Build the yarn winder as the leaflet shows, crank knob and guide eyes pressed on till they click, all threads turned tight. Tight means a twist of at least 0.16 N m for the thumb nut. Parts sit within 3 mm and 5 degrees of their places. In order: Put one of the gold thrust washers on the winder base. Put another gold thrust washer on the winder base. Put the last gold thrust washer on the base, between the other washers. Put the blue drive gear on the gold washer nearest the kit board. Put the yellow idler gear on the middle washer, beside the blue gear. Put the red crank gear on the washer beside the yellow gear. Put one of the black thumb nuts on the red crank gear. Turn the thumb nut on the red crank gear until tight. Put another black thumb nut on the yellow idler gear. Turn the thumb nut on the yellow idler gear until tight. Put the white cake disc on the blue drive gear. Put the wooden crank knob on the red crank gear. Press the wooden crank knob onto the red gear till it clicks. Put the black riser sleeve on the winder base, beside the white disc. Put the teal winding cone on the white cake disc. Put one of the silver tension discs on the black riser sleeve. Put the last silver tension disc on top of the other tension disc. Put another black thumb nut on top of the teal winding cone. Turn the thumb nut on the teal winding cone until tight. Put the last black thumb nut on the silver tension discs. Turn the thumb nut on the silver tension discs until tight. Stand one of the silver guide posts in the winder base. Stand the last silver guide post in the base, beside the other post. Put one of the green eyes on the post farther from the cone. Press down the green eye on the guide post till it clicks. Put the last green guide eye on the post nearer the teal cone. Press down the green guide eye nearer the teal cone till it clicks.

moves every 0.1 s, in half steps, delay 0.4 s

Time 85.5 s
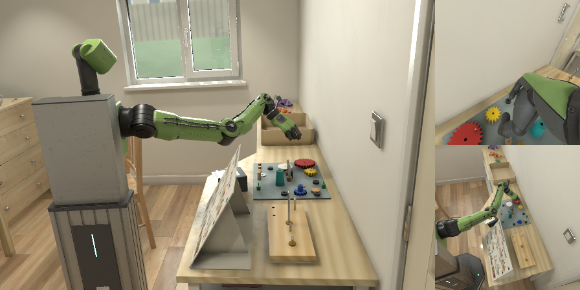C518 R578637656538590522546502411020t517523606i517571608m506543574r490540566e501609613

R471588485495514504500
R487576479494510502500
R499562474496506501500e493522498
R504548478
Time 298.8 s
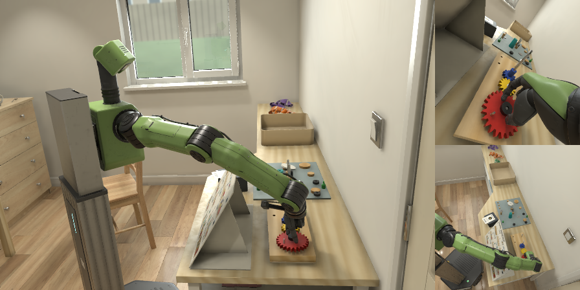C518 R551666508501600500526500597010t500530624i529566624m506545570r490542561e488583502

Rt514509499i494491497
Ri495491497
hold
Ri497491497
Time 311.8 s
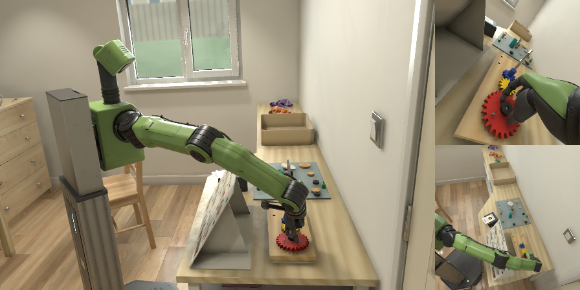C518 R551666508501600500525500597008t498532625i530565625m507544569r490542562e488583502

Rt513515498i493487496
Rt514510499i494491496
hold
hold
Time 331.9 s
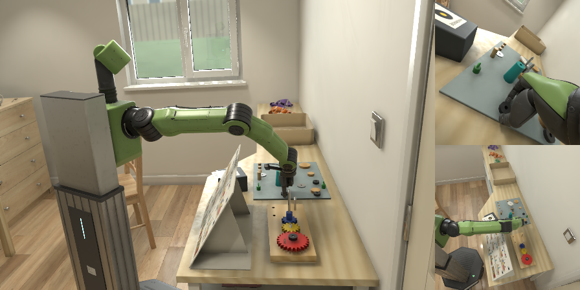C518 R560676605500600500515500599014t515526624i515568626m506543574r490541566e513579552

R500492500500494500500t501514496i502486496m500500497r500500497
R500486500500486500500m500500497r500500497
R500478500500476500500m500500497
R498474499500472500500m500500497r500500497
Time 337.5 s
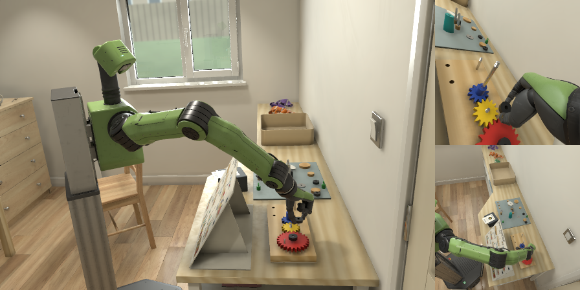C518 R558659523501600501585499552012t515528624i515566625m506545563r490543556e484565500

R498500501
R494502502500496500500
R490502503500494500500
R489502504500492500500
R489500504502492499500
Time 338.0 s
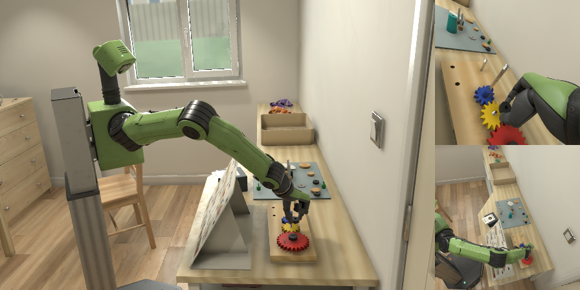C518 R557661525501600501585499552012t515528624i515566625m506545563r490543556e484564501

R489500504502492499500
R490502503
R494506502501500502500
R496508501501504502500
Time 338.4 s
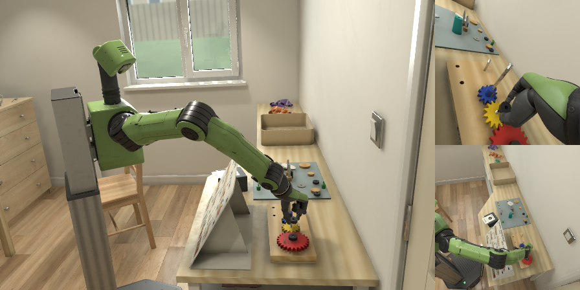C518 R555661526501600501583499556012t515528624i515566625m506545563r490543556e483565500

R499508503500506500500
R499508503500508500500
R500508500500508500500
R500508500500508500500
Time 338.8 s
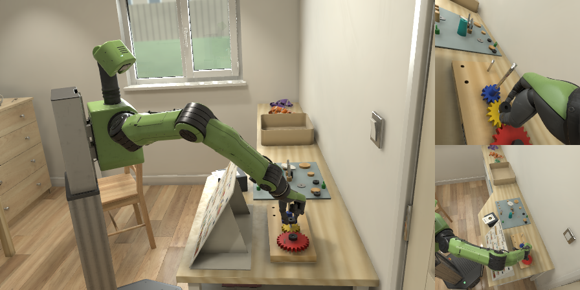C518 R553662526500600502582499557012t515528624i515566625m506545563r490543556e482565498

R500508500500510500500
R500508500500508500500
hold
hold
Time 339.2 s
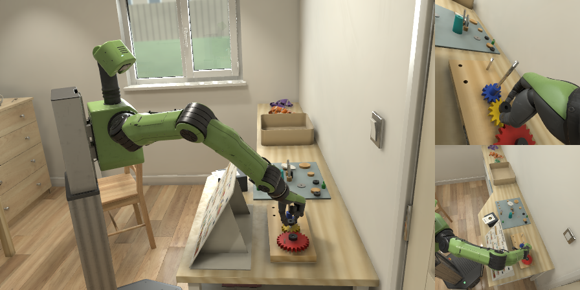C518 R553664526500600502585499552012t515528624i515566625m506545563r490543556e483566499

R500502500t501514496m500500501
Rt500501499i500499499m500500502r500500502
Rt500495500i500505500m500500503r500499502
Rt496496500i504504500r500499503
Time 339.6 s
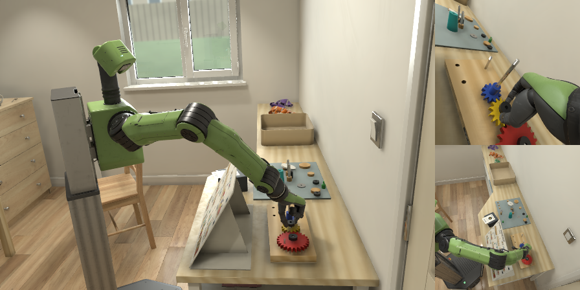C518 R553665526500600502587499549012t515528624i516566625m506545563r490543556e483566499

Rt489499500i510501500m500500502
Rt485505500i515495500m500500502r500500502
Rt486508500i513492500
Rt494509500i506491500m500500502r500500501
Rt504512499i497489498r500500501
Rt511514498i492486496
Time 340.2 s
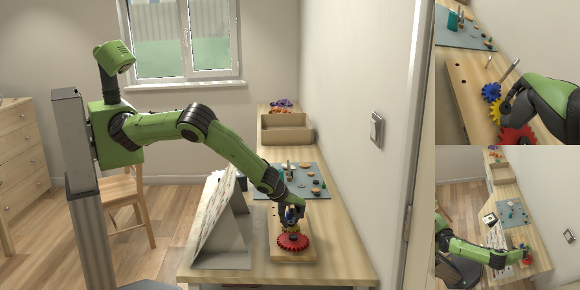C518 R553665526500600501587499549017t508525624i523570625m506545567r490542559e483566499

Rt514509499r500500501
hold
Ri493490496m500500501
Rt512509498
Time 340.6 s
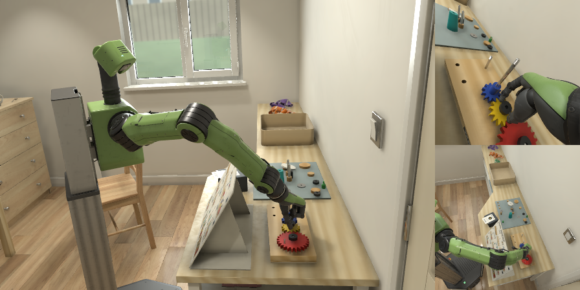C518 R553665526500600502587499549001t500536624i531560625m506545569r490542560e483566499

Rt512510497i492489495
Rt513512496i493488495r500500501
Rt513513495i494487495
Ri495486495
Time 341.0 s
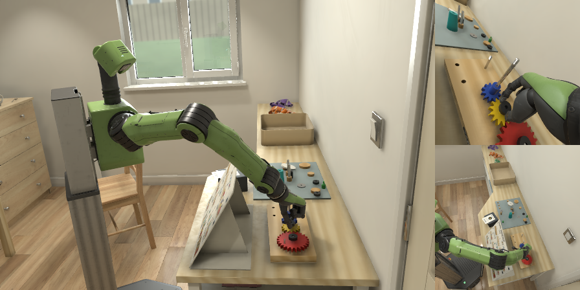C518 R553665526500600502587499549004t504534625i529561625m506545569r490542561e483566499

Rt510516494
Rt504499500i496501500
Rt502497500i498503500
Rt502495500i499505500
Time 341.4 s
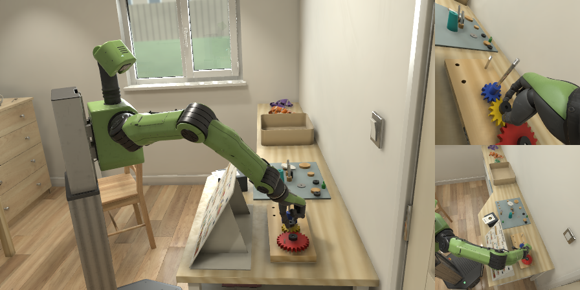C518 R553665526500600502587499549010t510530625i521565625m506545570r490542562e483566499

Rt499496500i501504500
Rt492498500i508501500
Rt485503500i514497500
Rt483508500i515493500
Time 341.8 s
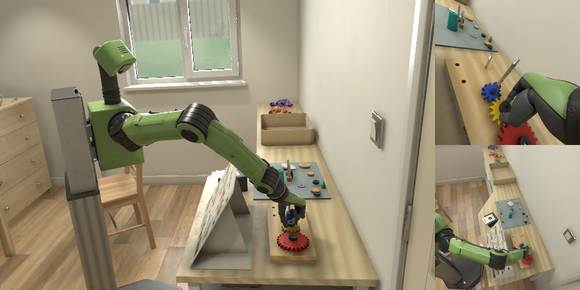C518 R553665526500600502587499549014t516527624i515568625m506545570r490542562e483566499

Rt489509499i509492499
Rt500511499i501490498
Rt509514499i494487497
Rt512514498i492485496
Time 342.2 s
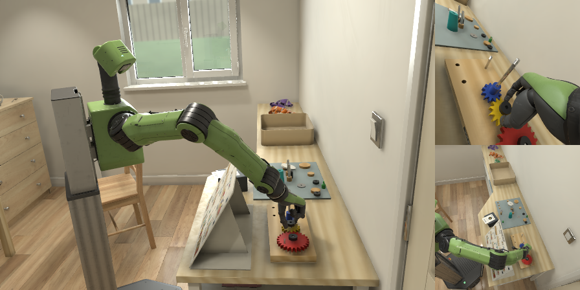C518 R553665526500600502587499549018t509525625i523570625m506545570r490542562e483566499

Rt512508499i494489497
Rt512508499
Rt513509498i494490496
Rt513510497i492490495
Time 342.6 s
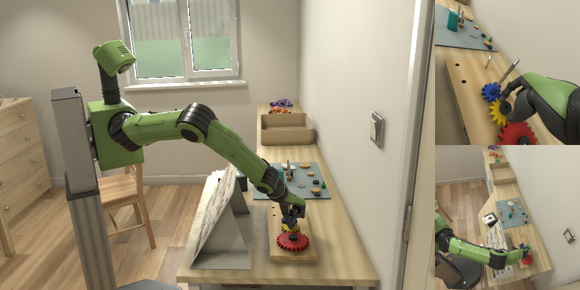C518 R553665526500600502587499549002t501535624i530560624m506545570r490542562e483566499

Rt514511496i492489495
Rt514512496i493488495
Rt513514495i494487495
Rt512515495i495486495
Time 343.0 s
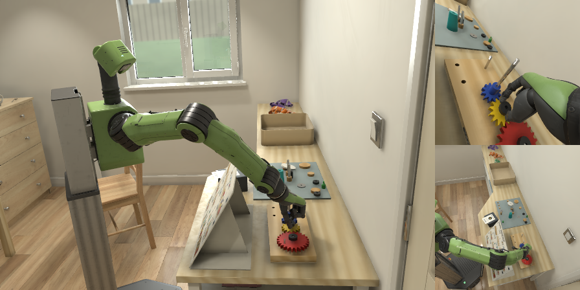C518 R553665526500600502587499549003t503534624i529560625m506545570r490542562e483566499

hold
Rt504499500i498502500
Rt502496499i499505500
Rt500496499
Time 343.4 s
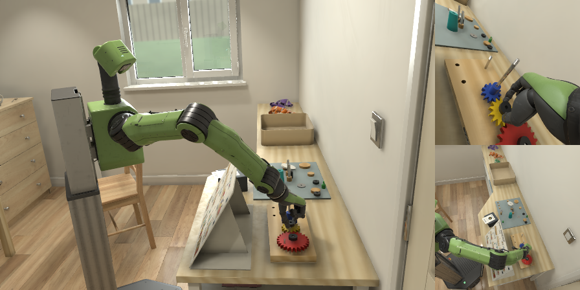C518 R553665526500600502587499549010t511529625i520565625m506545570r490542562e483566499

Rt495497500i505503500
Rt487501500i511499500
Rt483506500i515494500
Rt485508500i513492500
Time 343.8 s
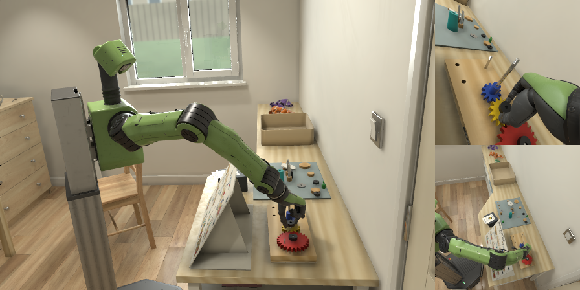C518 R553665526500600502587499549014t517527624i515568625m506545570r490542562e483566499

Rt495510500i505491499
Rt506513499i497488497
Rt512515498i492485496
Rt514509499i493488497
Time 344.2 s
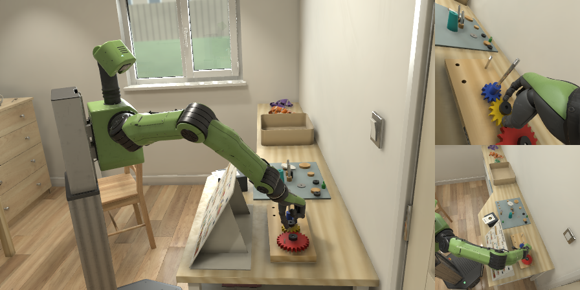C518 R553665526500600502587499549015t505526624i526569625m506545570r490542562e483566499

hold
Ri493489496
Rt513510497i492489495
Rt514511496
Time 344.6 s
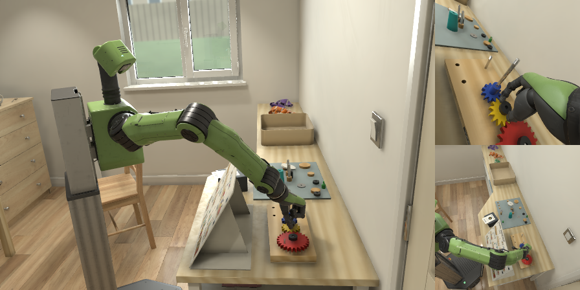C518 R553665526500600501587499549002t500536624i530560625m506545570r490542562e483566499

Rt515512496i493488495
Rt514514495i493487495
Rt513515495
Rt511516495i497485495
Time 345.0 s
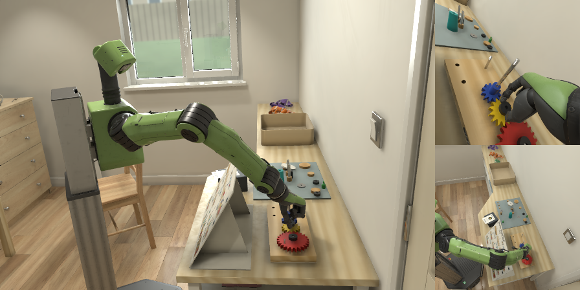C518 R553665527500600502587499549006t504532625i526563626m506545570r490542562e483566499

Rt505499500i498500500
Rt502497500i498503500
Rt501495500i499504500
Rt498497499i502503499
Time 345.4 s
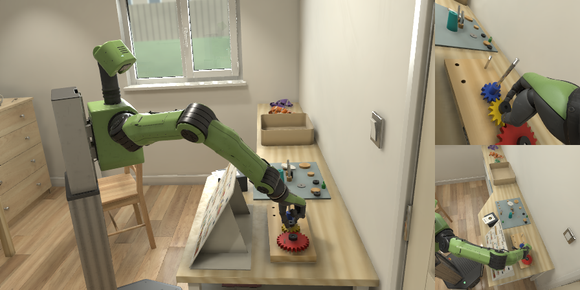C518 R553665526500600502587499549011t512529624i517566625m506545570r490542562e483566499

Rt491499500i509500500
Rt484504500i514496500
Rt484508500i515492500
R500500500t491509499i508492499
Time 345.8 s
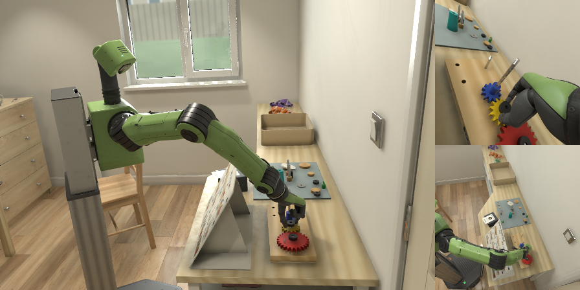C518 R553665526500600502587499549016t516526625i515569626m506545570r490542562e483566499

Rt502512499i500489498
Rt510514499i493486497
Rt511514498i492486496
Rt512508499i493490496
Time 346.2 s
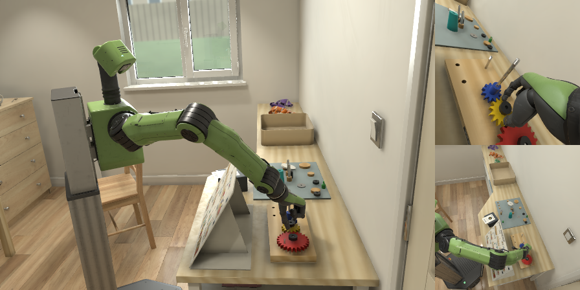C518 R553665526500600502587499549013t501528625i529567625m506545570r490542562e483566499

Rt513508499
Rt513508498i493490496
Rt513510497
Rt513511496i493488495
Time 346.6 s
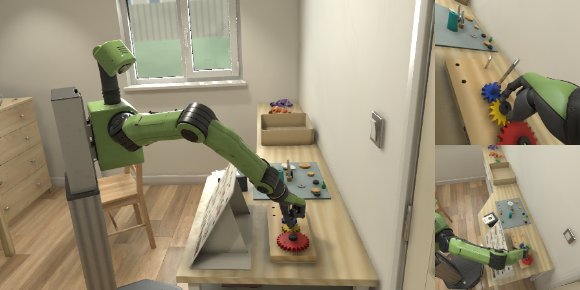C518 R553665526500600502587499549001t501536624i530559625m506545570r490542562e483566499

Rt513513495i494487495
Rt512514495i494487495
Rt510515495
Rt508516495i498485495
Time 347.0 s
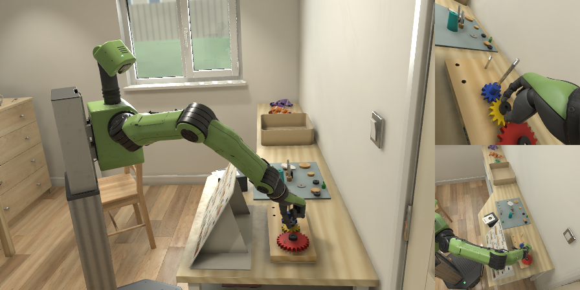C518 R553665526500600502587499549007t506532625i525563625m506545570r490542562e483566499

Rt502497500i497502500
Rt502495500i498505500
Rt500495500i500505500
Rt493497500i506502500
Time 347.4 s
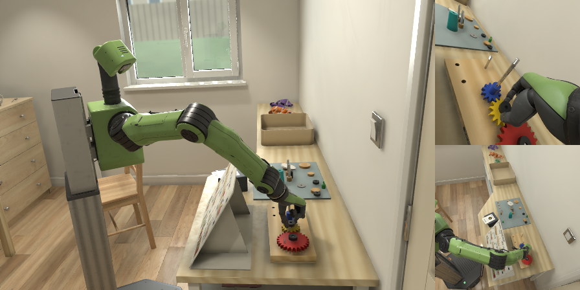C518 R553665526500600502587499549011t514529624i517565625m506545570r490542562e483566499

Rt486502500i513498500
Rt483507500i516493500
Rt488509500i511492500
Rt497510500i502491499
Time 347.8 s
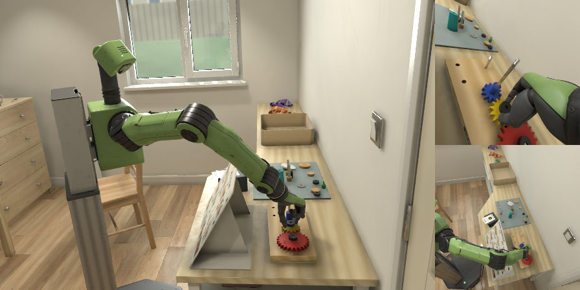C518 R553665526500600502587499549017t517525624i515570625m506545570r490542562e483566499

Rt507513499i495487497
Rt512515497i492485495
Rt513508499i494489497
Ri493490496
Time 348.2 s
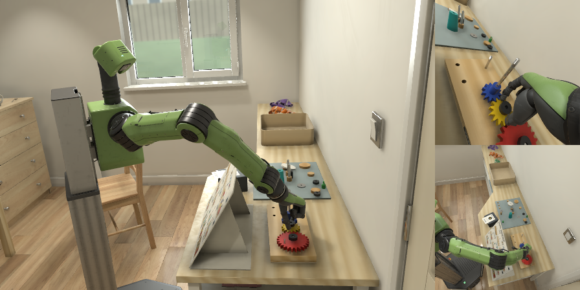C518 R553665526500600502587499549008t498531625i532563625m506545570r490542562e483566499

Rt512508498
Rt513509497i493489495
Rt513511496i493489495
Rt514512496i493488495
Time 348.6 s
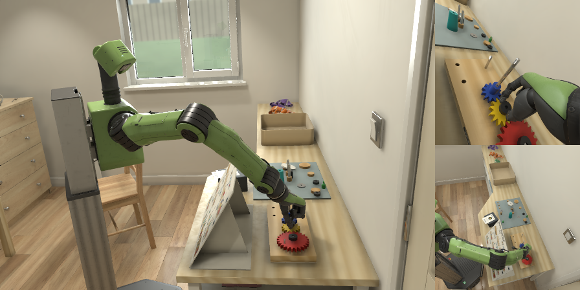C518 R553665526500600501587499549001t502536624i530560625m506545570r490542562e483566499

Rt513513495i493487495
Rt512515495i495486495
hold
Rt504499500i498501500
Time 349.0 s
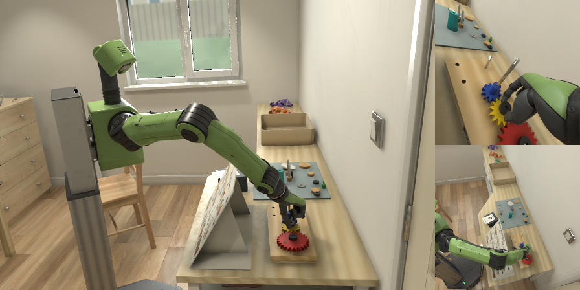C518 R553665526500600502587499549008t507531624i524564625m506545570r490542562e483566499

Rt502496499i498504500
Rt501495500i499504500
Rt496497500i503503500
Rt488500500i510500500
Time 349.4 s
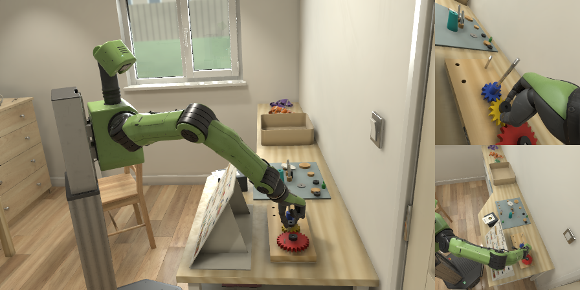C518 R553665526500600502587499549012t515529625i516566625m506545570r490542562e483566499

Rt483505500i515495500
Rt485508500i514492500
Rt494510499i507491499
Rt504512499i498489498
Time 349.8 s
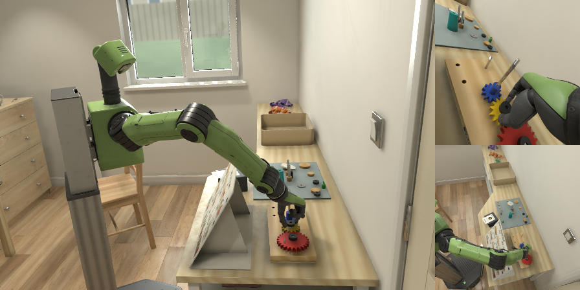C518 R553665526500600502587499549018t514524624i517571625m506545570r490542562e483566499

Rt511515498i493486496
Rt513509500i492488497
Rt512509499
Rt512509499i493489496
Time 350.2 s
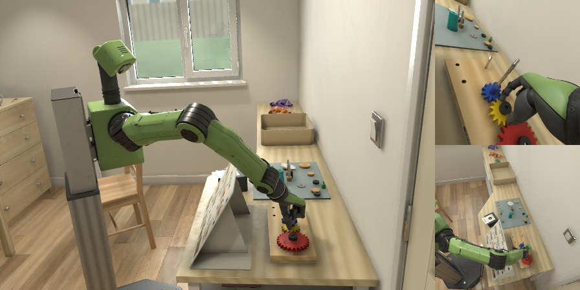C518 R553665526500600502587499549008t498531624i532563625m506545570r490542562e483566499

Rt513510497i493489495
Rt514511497i493489495
Rt514512496i493488495
Rt514513495i494487495
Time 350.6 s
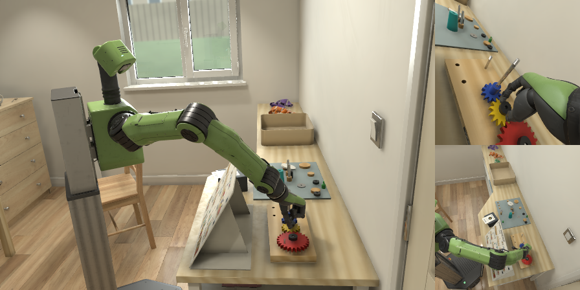C518 R553665526500600501587499549004t502534625i528561626m506545570r490542562e483566499

Rt513515495i495486495
Ri496485495
Rt505500500i496500500
Rt503497500i498502500
